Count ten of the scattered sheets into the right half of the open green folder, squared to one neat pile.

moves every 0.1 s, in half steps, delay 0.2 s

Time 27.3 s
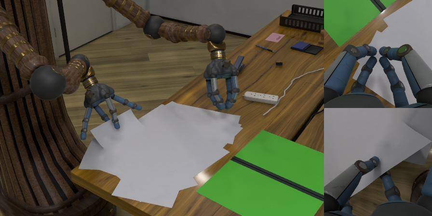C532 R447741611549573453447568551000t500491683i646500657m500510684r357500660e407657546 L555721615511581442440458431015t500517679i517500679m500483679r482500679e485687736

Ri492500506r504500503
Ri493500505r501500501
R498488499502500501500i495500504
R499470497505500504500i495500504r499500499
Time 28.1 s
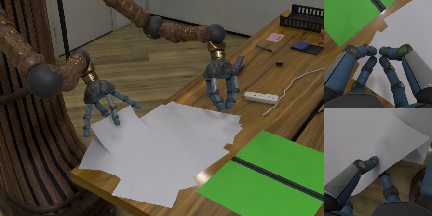C532 R447732611545578457444562554000t500490682i632500668m500508683r365500667e405649540 L555721615511581442440458431015t500517679i517500679m500483679r482500679e485686736

R523398476514500513500r504500503
R530400470511500510500r505500503
R536404464506500506500m500487494r505500503
R542410460r502500501
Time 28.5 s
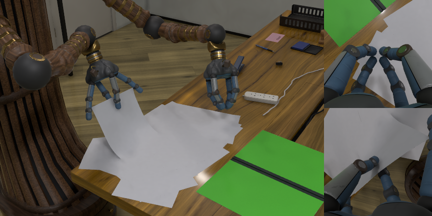C532 R451710607536587467437549561000t500490682i627500672m500508683r369500669e399635530 L555721615511581442440458431015t500517679i517500679m500483679r482500679e484687736

R546418453r502500501
R549424450497500497500
R555430445494500494500
R560438443491498490500
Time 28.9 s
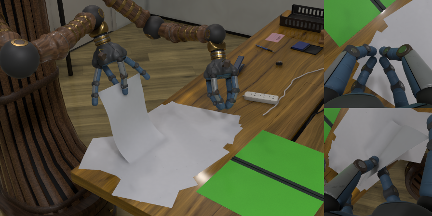C532 R461690597534588468436547561000t500490682i627500672m500508683r373500671e395622525 L555721615511581442440458431015t500517679i517500679m500483679r482500679e484687736

R564448440489498488500
R569458437490498486500
R571468436488496485500
R574478435486496485500e493478495
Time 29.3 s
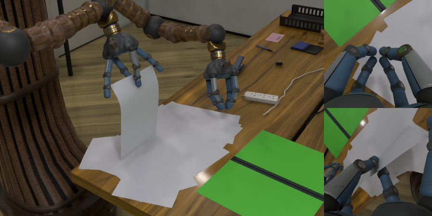C532 R474679586539584463438554558000t500490682i627500672m500508683r374500672e393615523 L555721615511581442440458431015t500517679i517500679m500483679r482500679e484687736

R576486435486496485500e498484499
R577490436488496485500e500498500
R581492437488498485500e504502501
R581496439489498483500e509504505
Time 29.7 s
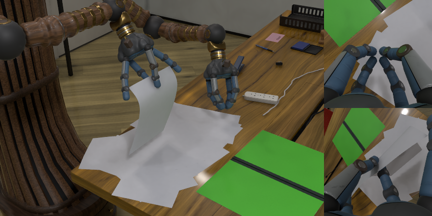C532 R493673570549576456443565550000t500490682i627500672m500508683r374500672e391610522 L555721615511581442440458431015t500517679i517500679m500483679r482500679e484686736

R582498442491498484500
R585496445490498486500
R584500447490496486500
R585502445488496485500
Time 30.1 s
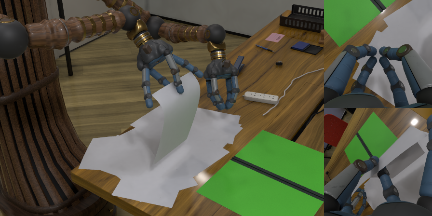C532 R513672556556567451450574544000t500490682i627500672m500508683r374500672e394610524 L555721615511581442440458431015t500517679i517500679m500483679r482500679e485687736

R585502445488498485500e533516522 Le502498494
R586500448490498486500e536514525 Le500498494
R586500448490498486500
R585502445490498486500
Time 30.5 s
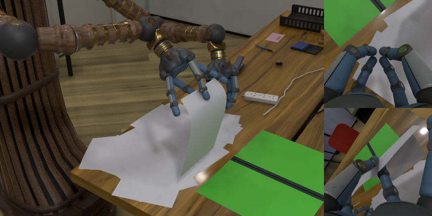C532 R533671543562558447456582537000t500490682i626500672m500508683r374500672e401613528 L555721615511581442440459431015t500517679i517500679m500483679r482500679e484687736

R583504444491498488500
R583502444491498488500
R582504442491498488500
R580506441491498488500e551528554
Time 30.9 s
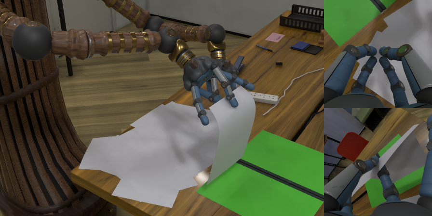C532 R552671530567549444462587531000t500490682i626500672m500508683r374500672e409617536 L555721615511581442440459431015t500517679i517500679m500483679r482500679e484687736

R575508444491498488500e554528559
R569512448493500489500e554534570
R561524453495500490500e556542577
R546536465494498492500
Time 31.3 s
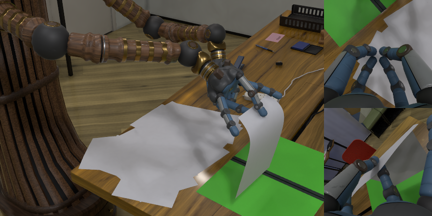C532 R571672517570541442468591526000t500490682i626500672m500508683r374500672e420623547 L555722615511581442440459431015t500517679i517500679m500483679r482500679e484687736

R532554475494498494500
R504562495
R468572525502500501500
R440572545506500506500
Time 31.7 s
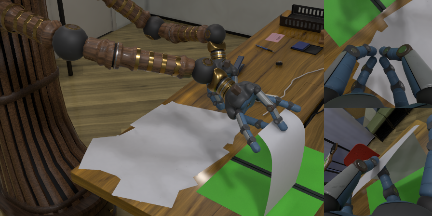C532 R581681509572536441472593523000t500490682i626500672m500508683r374500672e427631559 L556721615511581442440458431015t500517679i517500679m500483679r482500679e484687736

R428562553507500509500
R427558557509500512500
R431562558512500513500e472512471
R433566557512500515500
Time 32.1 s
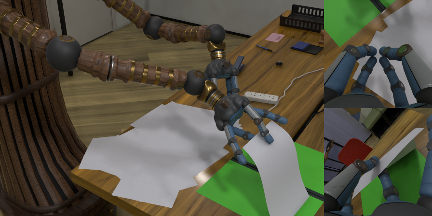C532 R570694517571540442469592526000t500490682i626500672m500508683r374500672e420635550 L555721614511581442440458431015t500517679i517500679m500483679r482500679e484687736

R437568554511500517500
R446580547513500517500
R456590534515500518500
R471594524515500518500
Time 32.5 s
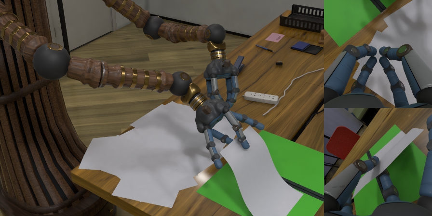C532 R555710530566553446459585534000t500490682i626500672m500508683r374500672e412639543 L555721615511581442440458431015t500517679i517500679m500483679r482500679e484687736

R483588513514500515500
R489576507512500513500
R493560502509500512500
R497542501506500508500e519512530
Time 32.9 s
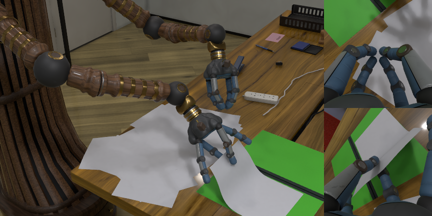C532 R550729534559565452450576541000t500490682i626500672m500508683r374500672e412645546 L555721615511581442440458431015t500517679i517500679m500483679r482500679e484687736

R497526501
R497510501502500501500
R496502501
hold
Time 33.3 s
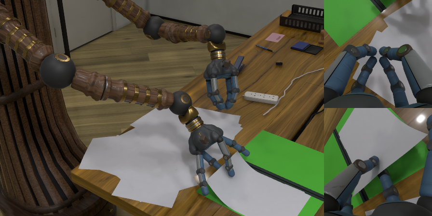C532 R549740535555570455446571545000t500490682i626500672m500508683r374500672e415649551 L555721615511581442440458431015t500517679i517500679m500483679r482500679e484687736

hold
hold
R497498501500506500500
R499496502500510500500
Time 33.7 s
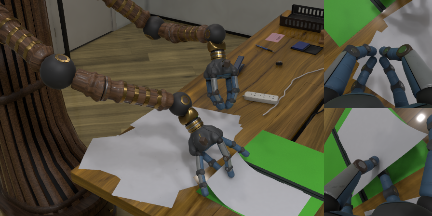C532 R549740535555570455446571545000t500490682i626500672m500508683r374500672e415649550 L555721615511581442440458431015t500517679i517500679m500483679r482500679e484687736

R501496503500512500500
R499496502500512500500
R497498503500508500500
hold
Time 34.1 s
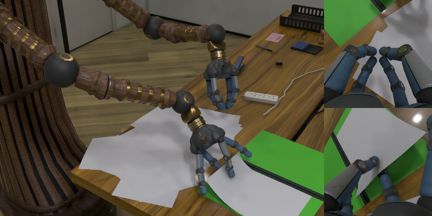C532 R550740535551571451449571549000t500490682i626500672m500508683r374500672e418649554 L555721615511581442440458431015t500517679i517500679m500483679r482500679e484687736

hold
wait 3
R497496501
hold
hold
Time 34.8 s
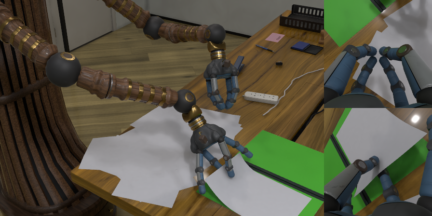C532 R549740535550571450450571550000t500490682i626500672m500508683r374500672e418649555 L555721615511581442440458431015t500517679i517500679m500483679r482500679e484687736

hold
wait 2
R496498499500496500500
R495498496500490500500
R494498494500488500500
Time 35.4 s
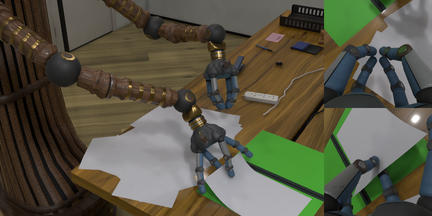C532 R550740535551571451450571549000t500490682i626500672m500508683r374500672e418649554 L555721615511581442440458431015t500517679i517500679m500483679r482500679e484687736

R494498494500488500500
R494498498500488500500
R493498495500488500500
R493498495501488498500
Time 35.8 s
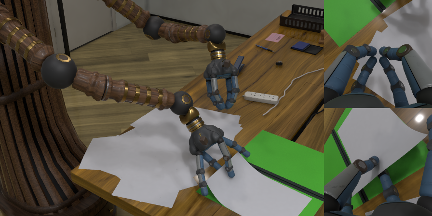C532 R549740535554571455446571545000t500490682i626500672m500508683r374500672e416649551 L555721615511581442440458431015t500517679i517500679m500483679r482500679e484687736

R494498498501490498500
R495498496500494500500
hold
hold
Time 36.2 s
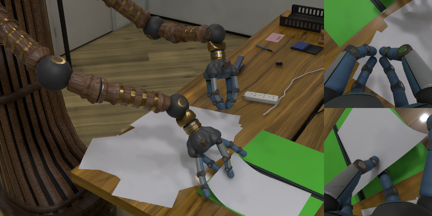C532 R549740534558570459442571540000t500490682i626500672m500508683r374500672e412649547 L555721615511581442440458431015t500517679i517500679m500483679r482500679e484687736

hold
R499496504502506501500
R499496504502512501500
R501498504500514500500
R499498502498514499500
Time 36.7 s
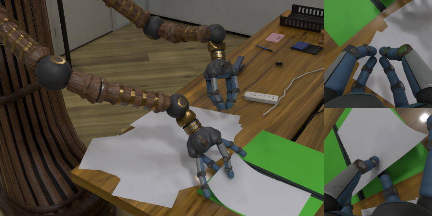C532 R549740534557571459443571542000t500490682i626500672m500508683r374500672e413649548 L555721615511581442440458431015t500517679i517500679m500483679r482500679e484687736

R500498506498512499500
R501498504500514500500
R499498504500514500500
R501498504500512500500
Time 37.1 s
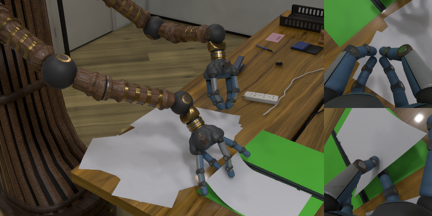C532 R549740535552571452448571548000t500490682i626500672m500508683r374500672e417650553 L555721615511581442440458431015t500517679i517500679m500483679r482500679e484687736

R499498502500508500500
hold
hold
hold
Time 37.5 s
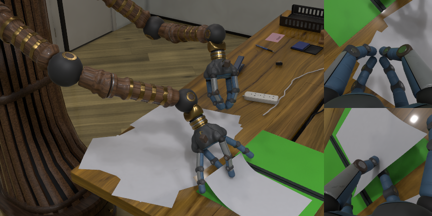C532 R550740536549571449451570552000t500490682i626500672m500508683r374500672e419650557 L555721615511581442440458431015t500517679i517500679m500483679r482500679e484687736

R496496499
R496496499
R497496497
hold
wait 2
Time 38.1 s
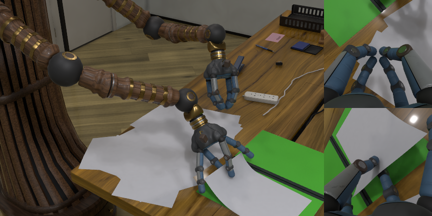C532 R550740535548571449451571552000t500490682i626500672m500508683r374500672e419650556 L555721615511581442440458431015t500517679i517500679m500483679r482500679e484687736

R494498498500494500500
R494498498500490500500
R495498496501488498500
R494498498501488498500
